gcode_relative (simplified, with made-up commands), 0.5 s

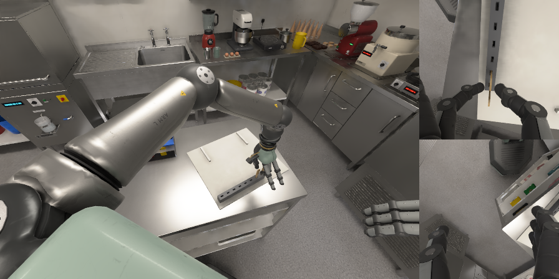R 377 -305 367, 0 0 -100, 0 100 0, 126, tips 0 -75 145, 23 74 147, 0 74 147, -23 74 147. L 590 6 114, -5 -5 -100, 58 81 -7, 15, tips 0 18 145, 23 -102 129, 0 -15 146, -23 -102 129. Base. Head 25 47. Camera 127 32 750, 61 29 -74, 43 -90 0

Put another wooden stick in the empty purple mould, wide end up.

T1 G91 G1 X0.2 Y0.1 Z-0.1
T2 G91 G1 X-1.2 Y0.3 Z-16.3 A0.0 B0.0 C0.0 S12.0
T2 M100 (middle) 0.0 -2.6 1.4
T2 M100 (ring) 0.0 -1.7 -1.5
